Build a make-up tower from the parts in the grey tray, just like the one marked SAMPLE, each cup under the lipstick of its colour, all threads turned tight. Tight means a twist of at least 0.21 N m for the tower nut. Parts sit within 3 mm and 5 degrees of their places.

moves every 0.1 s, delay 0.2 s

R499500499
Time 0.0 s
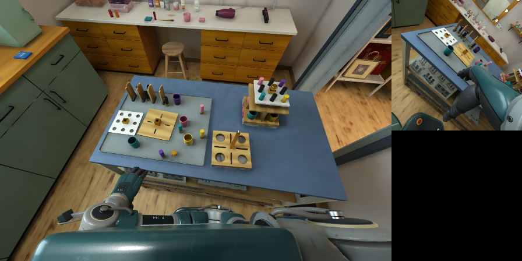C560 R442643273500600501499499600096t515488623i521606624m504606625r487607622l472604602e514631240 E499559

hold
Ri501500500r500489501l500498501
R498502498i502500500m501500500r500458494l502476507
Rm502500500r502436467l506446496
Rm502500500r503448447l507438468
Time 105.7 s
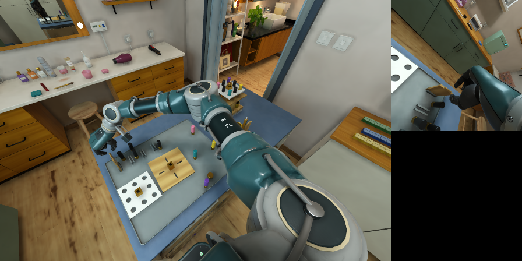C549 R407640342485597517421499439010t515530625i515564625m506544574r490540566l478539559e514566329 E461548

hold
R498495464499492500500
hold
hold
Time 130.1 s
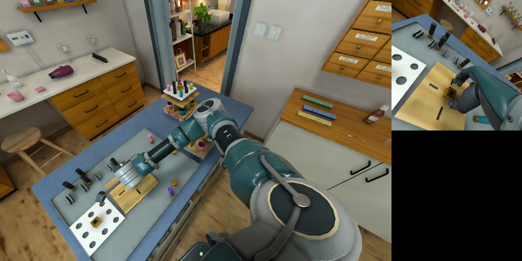C549 R427661318498600501425498567041t515519624i523575625m506575625r490540566l479539560e521579328 E461548

R502515496499499498500
R502518496
R502516497t500502500i500498500m500498500
R502511497t500508500i500493500m500492500
R502506497t500511500i500489500m500489500
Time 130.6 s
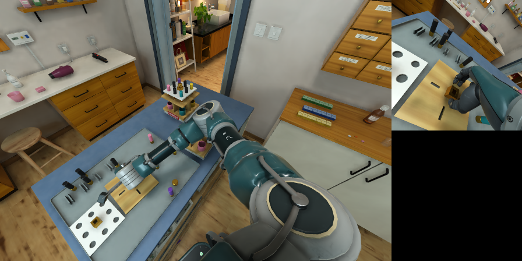C549 R427666318499600499425500566041t515519624i523575625m506575625r490540566l479539560e521582327 E461548

Rt500502500i500500501m500499500
Rt501512497i500495499m500495498r500500498l500500498
Rt503524492i499490497m500490496r500500497
Rt504534487i498483495m499484494l501500497
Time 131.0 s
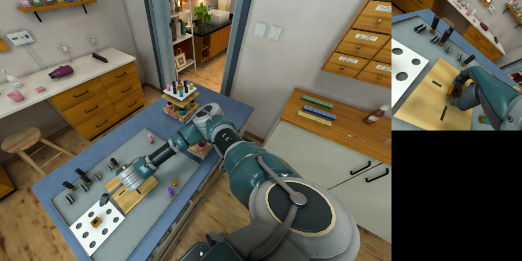C549 R427667318499600499425500566028t515526624i523569626m506568625r490540566l479539560e521583327 E461548

R501501497t503531488m499484494r500500497
R501494497i498484495m499484494r500500497l501501498
R502485497l501500498
R504472499t504531487r500500497l500500498e493482505
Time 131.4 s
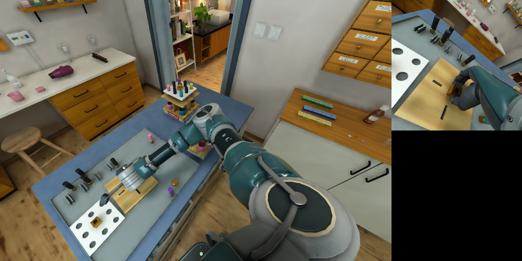C549 R427667318499600499425500566022t515530624i523567625m505567625r490540562l479539557e521583327 E461548

R506461501m500484493l500500498e496475507
R509454504e501472508
R514452508t503531487r500501497l500501498e510470509
R521454513500499499500e516471508
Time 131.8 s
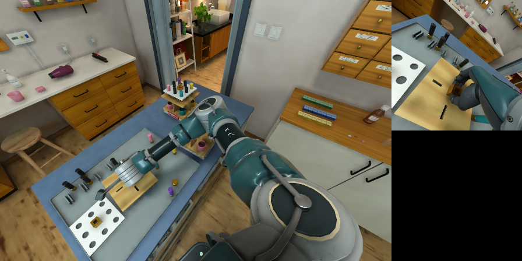C549 R429654319499600500425500566022t515530624i523567625m506567625r490540559l479540554e525573331 E461548

R526458517500498499500e523471507
R532464521r499501499l500501498
R535470524500498499500
R538476527500498499500
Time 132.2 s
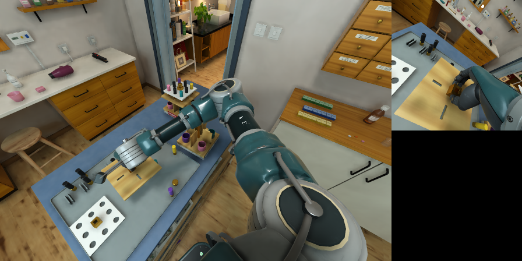C549 R439633327499600500424499565022t515530624i523567625m506567625r490541557l478541552e539561334 E461548

R540480528500498499500r500502499e534485497
R541483529500498499500
R541485529
R541486530500498499500
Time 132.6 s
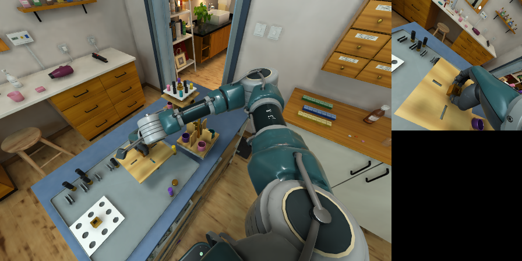C549 R453624338499600500422499563022t515530624i523567625m506567625r490543556l478542551e561554331 E461548

R541485530
R541484530500498500500e516493492
R541484530500498500500
R541484530500498500500
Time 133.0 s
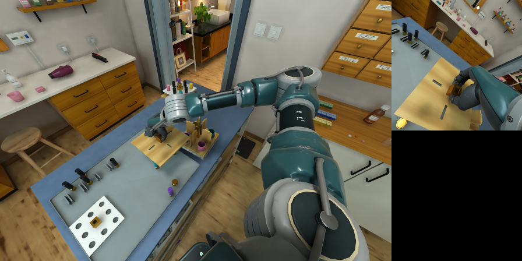C549 R470617351499600500421499561022t515530624i523567625m506567625r490543556l478542551e579551323 E461548

R541485530500498499500
R541484530500498499500
R541484530500498499500
R542485530500497500500
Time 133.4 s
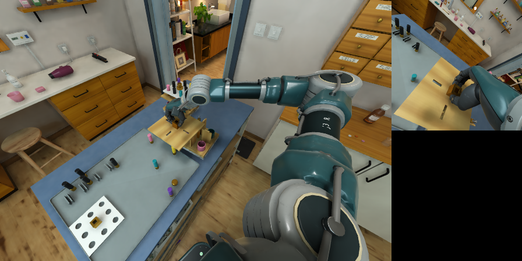C549 R487610365499600500419499559022t515530624i523567625m506567625r490543556l478542551e591551315 E461548

R540489529
R533503523500498500500
R523517515
R512521506
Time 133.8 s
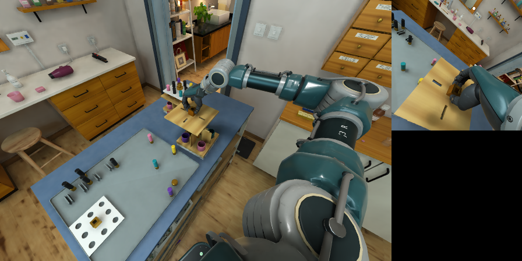C549 R503605378498600501418498557022t515530624i523567625m506567625r490543556l478542551e597553309 E461548

R505516500
R501508496
R501503496
hold
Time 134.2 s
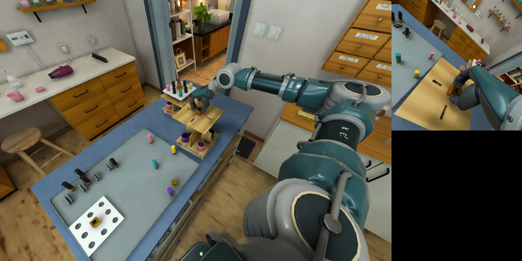C549 R508613382498600501417498556022t515530624i523567625m506567625r490543556l478542551e597553309 E461548

hold
hold
R501500498501499499500
R501501499501498498500
R502503499
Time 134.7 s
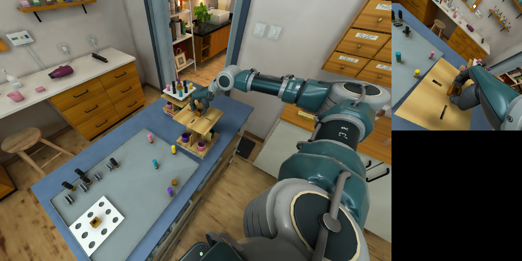C549 R508613382499600501417498556022t515530624i523567625m506567625r490543556l478542551e597553309 E461548

R501504498
R501505497
R501505497
R502505497
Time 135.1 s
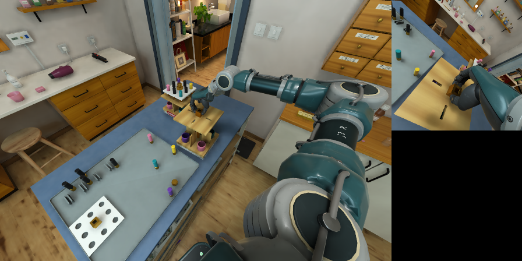C549 R508615382500600502416499554022t515530624i523567625m506567625r490543556l478542551e596553310 E461548

R501505497
R501506497
R501506497
R502505497
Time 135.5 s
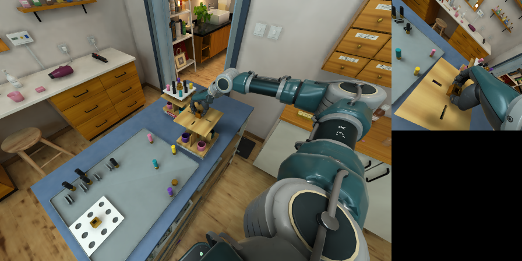C549 R508617382500600502416499554022t515530624i523567625m506567625r490543556l478542551e596554310 E461548

R502505497
R502505497
R501506497
R501506497
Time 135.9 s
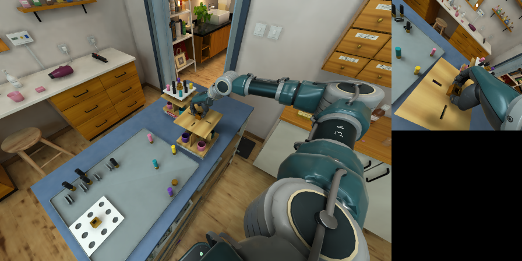C549 R508620382500600502416499554022t515530624i523567625m506567625r490543556l478542551e596554310 E461548

R501506497
R501505496
R501505496
R502505496
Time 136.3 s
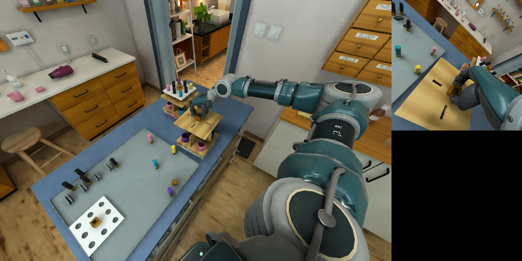C549 R508622382500600502416499554022t515530624i523567625m506567625r490543556l478542551e595554311 E461548

R502506497
R502506496
R501506496
R501506496
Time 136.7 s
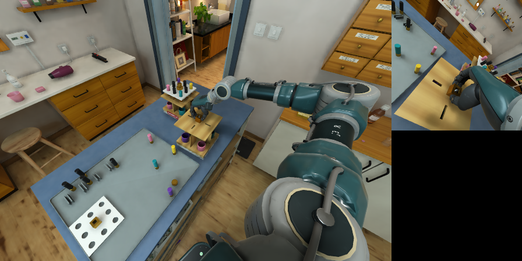C549 R508625382500600502416499554022t515530624i523567625m506567625r490543556l478542551e595554311 E461548

R502506496
R502506496
R501506496
R501506497
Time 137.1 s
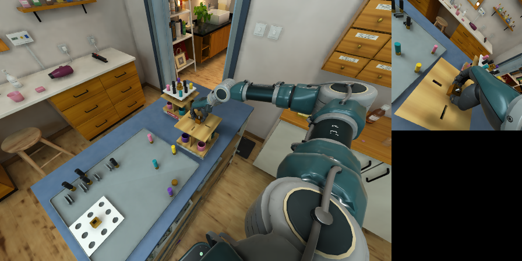C549 R508627382500600502416499554022t515530624i523567625m506567625r490543556l478542551e595555311 E461548

R501506496
R501506496
R501506496
R502506496
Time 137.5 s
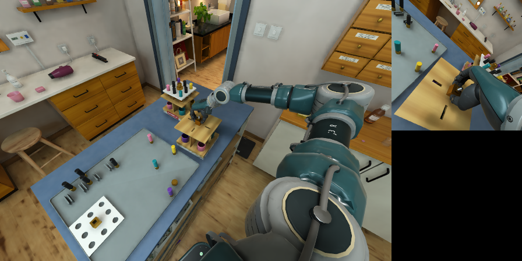C549 R508630382500600502416499554022t515530624i523567625m506567625r490543556l478542551e594555312 E461548

R502505497
R501505497
R501506496
R501506496
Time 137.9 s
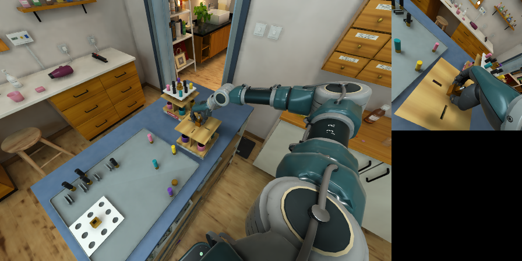C549 R508632382500600502416499554022t515530624i523567625m506567625r490543556l478542551e594555313 E461548

R501505496
R501504496
hold
hold
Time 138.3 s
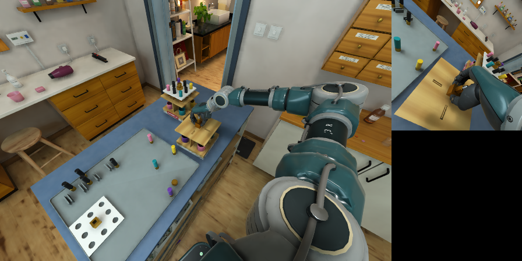C549 R508634383500600502416499555022t515530624i523567625m506567625r490543556l478542551e593556313 E461548

R502502497t503523492i499489497m500489496
R502501496t501507498i500497499m500497499
Rt500499500i500501500m500501500
Rt500499500i500501500m500501500
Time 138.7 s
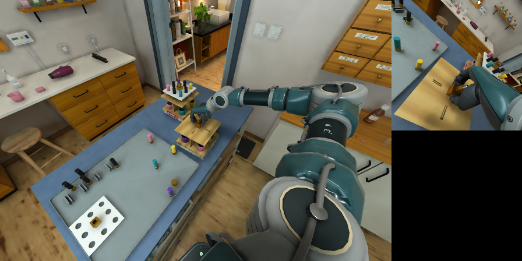C549 R508634383500600502416499554023t515530624i524567625m506567625r490543556l478542551e593556313 E461548

Rt500498500i500501500m500501500
Rt500498500i500502500m500502500
Rt500492500i500506500m500506500r500499502l500499501
Rt500492500i500508500m500508500r500498504l500499503
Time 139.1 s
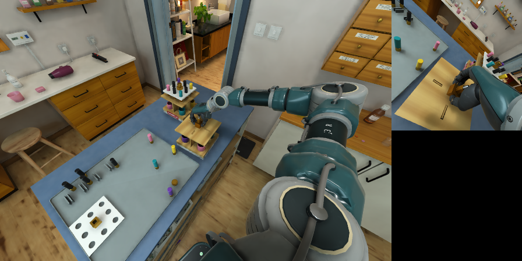C549 R508635382500600502416499554028t515527624i524570625m506570625r490543556l478542551e593556313 E461548

R501499497i500505500m500505500r500496505l501498506
Ri500501500m500501500r500498506
R501495497500500500500i500498500r500500504l500499502
R502488497r500501503l500500502
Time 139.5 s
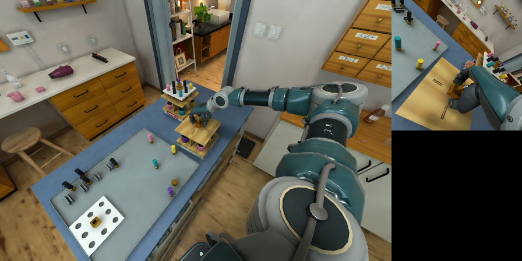C549 R508634382500600502416499554042t515520624i524576625m506576625r490540561l479539556e593556313 E461548

R502475497t500499501m500499500r500500502
R501463498r500500502l501499502
R494463491r500500502l500500502
R484473481l500500502
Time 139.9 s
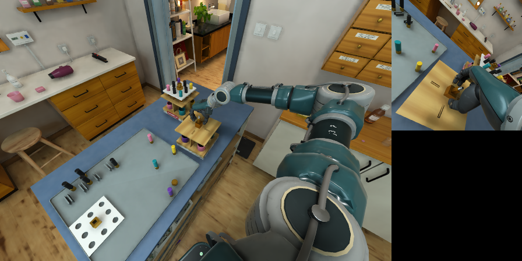C549 R508625382500600502416499554042t515518624i524575625m506575625r490540565l478539558e595555311 E461548

R474489471500501500500
R467503464e467500528
R464512459499501499500e462500531
R463514458e457501533
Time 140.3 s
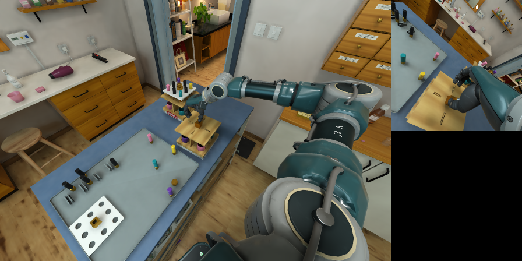C549 R496620371499600502417499555041t515518625i524575625m506575625r490541566l478539560e595554312 E461548

R463515458500501500500
R463515459
R463515458500501500500
R462515458
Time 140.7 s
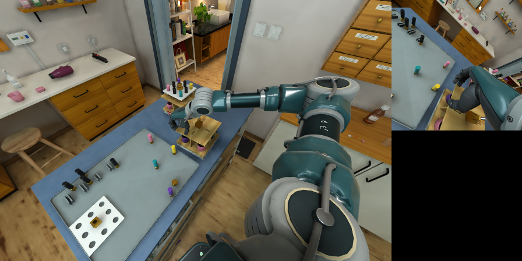C549 R482625357500600501417499556041t515518625i524575625m506575625r490541566l478539560e587555318 E461548

R462515458500501500500e442511529
R462515458e439513526
R463515458e436513523
R463515458499501500500
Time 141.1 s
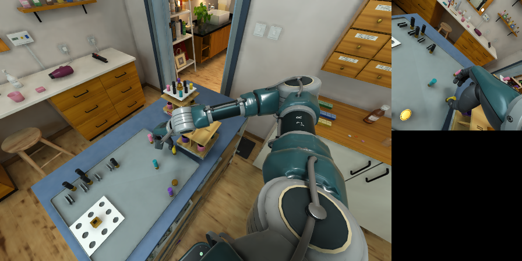C549 R464632339499600501418499557041t515518625i524575625m506575625r490541566l478539560e572559327 E461548

R463515459
R462515458
R462515458e433519505
R462515458501501499500e433517501
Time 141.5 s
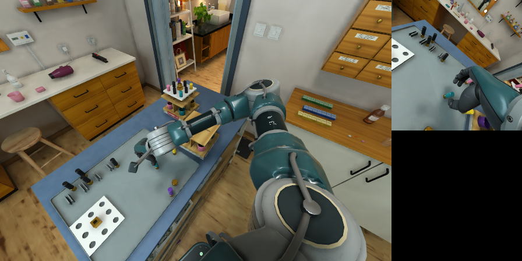C549 R450636325499600500418499558041t515518625i524575625m506575625r490541566l478539560e551566332 E461548

R463515458e435518496
R462515458500501500500e438519491
R462515458e441517487
R462515458
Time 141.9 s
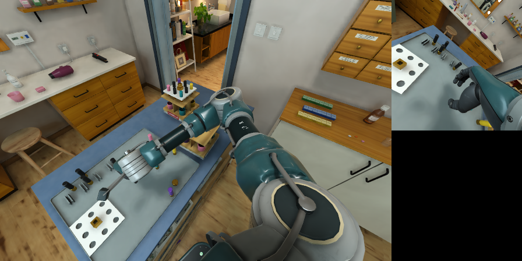C549 R434642309499600500419500559041t515518625i524575625m506575625r490541566l478539560e528573331 E461548

R463515458
R462515458501501500500e448517475
R463516459e449515471
R463518460e453515468
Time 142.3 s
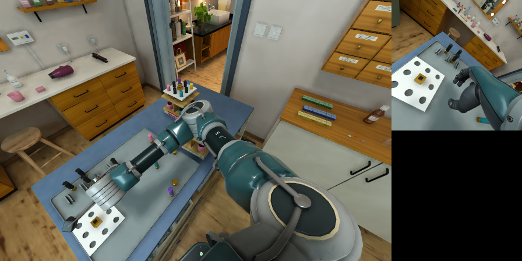C549 R417647293499600500420500560041t515518625i524575625m506575625r490541566l478539560e506581323 E461548

R470524466
R480531476500500500500
R491531487
R498523494
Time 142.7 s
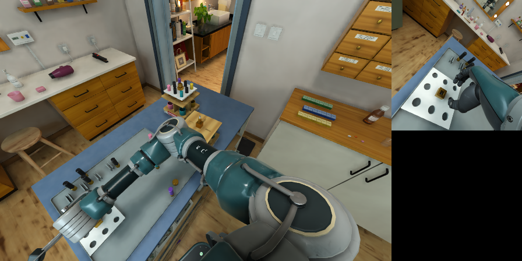C549 R405657280499600500420500560041t515518625i524575625m506575625r490541566l478539560e492588312 E461548

R502513498
R502506498
hold
R501501497
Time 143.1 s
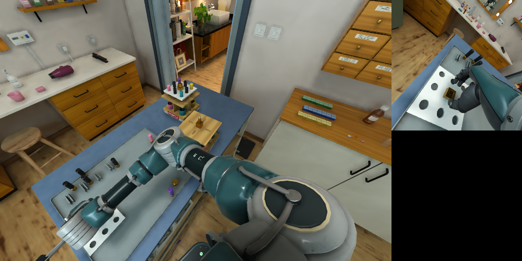C549 R404663279499600500420500560041t515518625i524575625m506575625r490541566l478539560e492592309 E461548

hold
R502505496
R503511495500500499500e496501496
R503515495
R502515496t500502500
R501512497t500507500i500494500m500494500
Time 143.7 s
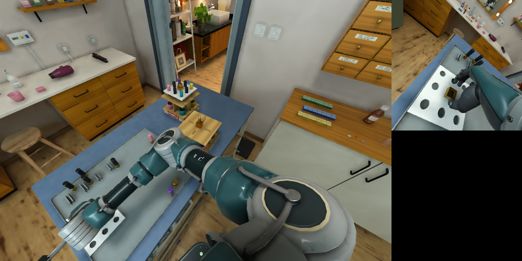C549 R404665278499600499420500560041t515518625i524575625m506575625r490541566l478539560e491593308 E461548

R501507497t500512500i500489500m500489500
Rt500506499i500498500m500498500
R502502498t501517495i499492498m500492497r500500498l501500498
Rt501508498i499496499m500496499r500500499l501500500
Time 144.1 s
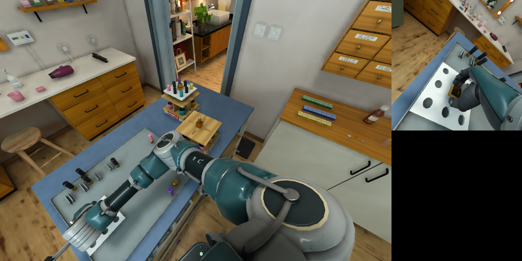C549 R404669278499600499420500561026t515527625i524568625m506568625r490541566l478539560e492594307 E461548

Rt502519495i499489498m499489497r500500498l501500498
Rt503530488i498483495m499484494r500500497l500500497
R502496498t504533486i498482494m499483493l501500497
R502488498t504533486r500500497l501500497
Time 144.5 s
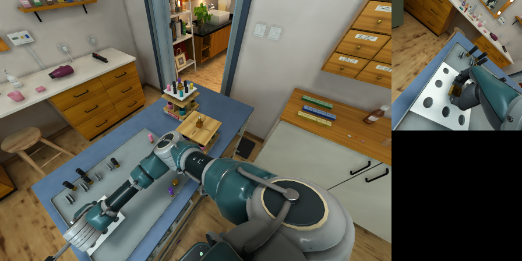C549 R404669278499600499420500561023t515529624i524567625m506567625r490541564l479539557e492594307 E461548

R506477503r500500497l501501498
R513468509l500500498e507479518
R524468520500499499500t503531487i498483495r500500497l500500498e519476527
R533473529e530478530
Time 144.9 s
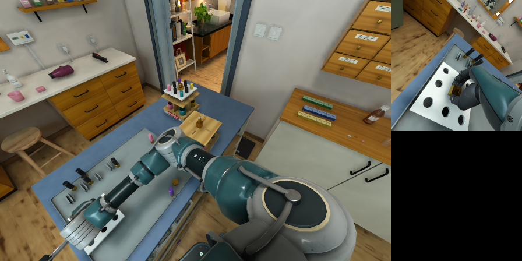C549 R407661281499600499420500561022t515530624i524567625m506567625r490540560l479540554e494590312 E461548

R539479535t503529488i498484495m500485494r500501497l500501498e538480530
R540480536t503528489i498485495e541480527
R539482536500499499500t503527490i498486496m499486495e543479524
R539482535t503526491m499487495r499501499l500501499e544478520
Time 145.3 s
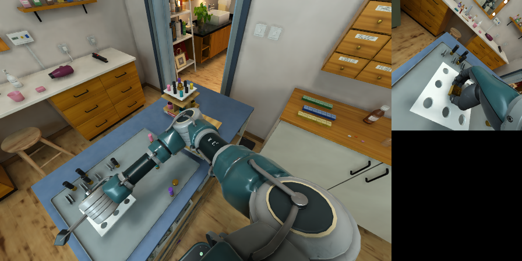C549 R421650295499600499420500560022t515530624i524566625m507567625r490541557l479540552e510581324 E461548

R539482535t503525491i498487496e543477516
R539482535t502524491r499501499e545477513
R539482535501499499500t502523492i498488496m499488495r500502499l500501500e544478509
R539481535e542477505
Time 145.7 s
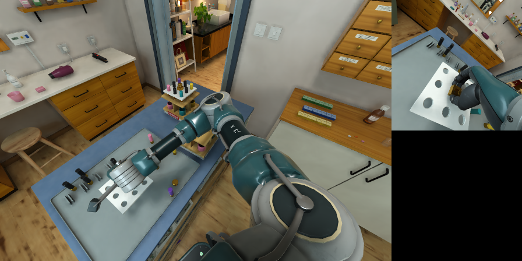C549 R438640313499600499419499559022t515529624i524566625m507567625r490542556l478541551e532572332 E461548

R539482535500499498500
R538482535t503525491i498487496m500487495
R538482535500499499500t503526490i498486496
R539481535t503527490m499486495
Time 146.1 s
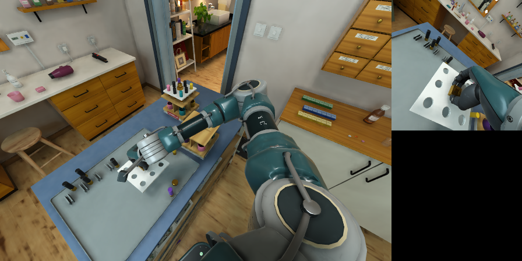C549 R454632328499600500419500558022t515529624i523566625m506567625r490543556l478542551e555563332 E461548

R539481536
R539481536500499499500e523486492
R538481536e518488493
R538481536e514491494
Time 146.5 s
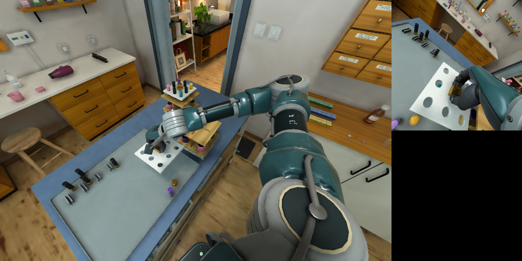C549 R468625342499600500418500557022t515529624i523567625m505566625r490543556l478542551e575557325 E461548

R539481536t503525491m500487495e509494497
R539480536500499500500
R539481535
R538480536
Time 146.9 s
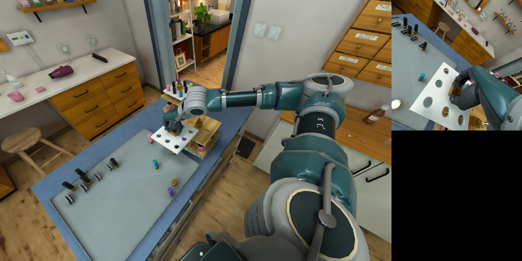C549 R486615361499600500418499557022t515529624i523567625m506566625r490543556l478542551e589553316 E461548

R538481536500499499500
R538481536
R534492531t502524491i499487496m500488495
R527509524
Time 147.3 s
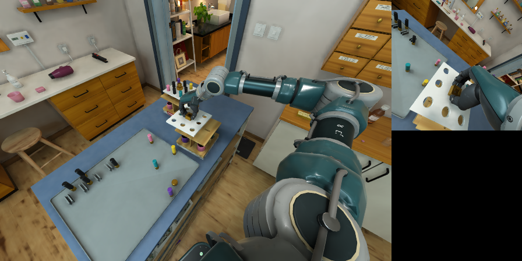C549 R502607376499600500417499556022t515529624i523567625m506566625r490543556l478542551e596553310 E461548

R517519513
R508519504
R502512498501499500500
R501505497
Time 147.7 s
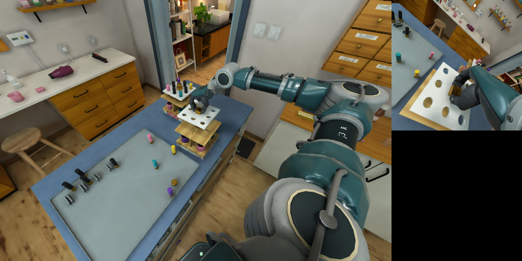C549 R508613382499600500417499556022t515529624i524566625m506566625r490543556l478542551e597554309 E461548

hold
hold
hold
R501500497
R501502496502499501500
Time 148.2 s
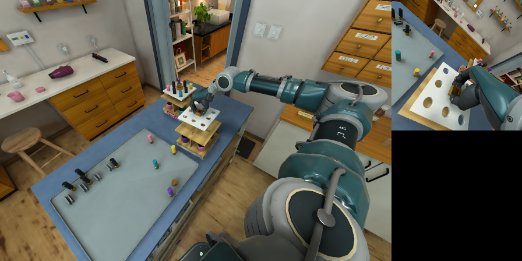C549 R508615382499600501417499555022t515529624i524566625m506566625r490543556l478542551e597554310 E461548

R501504496503499501500
R502505497
R502505497
R501506497
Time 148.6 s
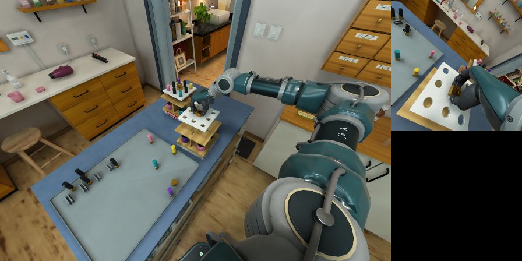C549 R508616382498600504416497554022t515529624i524566625m506566625r490543556l478542551e597554309 E461548

R501506497
R501505497
R501505497
R501505497
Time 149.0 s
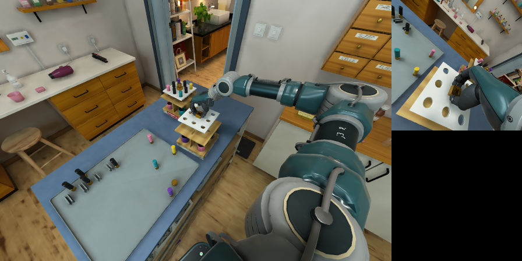C549 R508619382498600504416497555022t515529624i524566625m506566625r490543556l478542551e597554309 E461548

R501506497
R501506497
R501507497
R499500497500500500500t503526491
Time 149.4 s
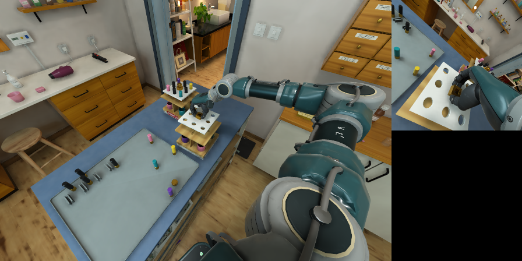C549 R508620382498600504416496555022t515529624i524566625m506566625r490543556l478542551e597554310 E461548

hold
hold
R501499497
hold
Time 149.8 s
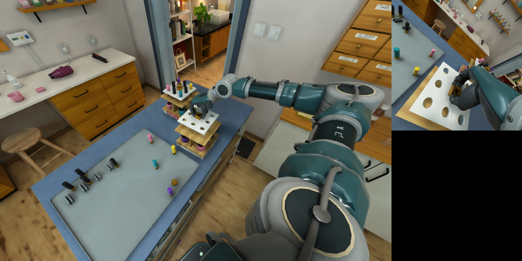C549 R507621382498600504416496555022t515528624i524566625m506566625r490543556l478542551e597554310 E461548

hold
R501501497
R501503497
R501505497
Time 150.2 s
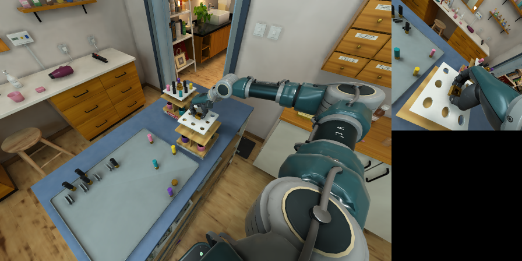C549 R507621382498600504416496555022t515529624i524566625m506566625r490543556l478542551e597554310 E461548

R502506497
R502506497
R501506497
R501506497
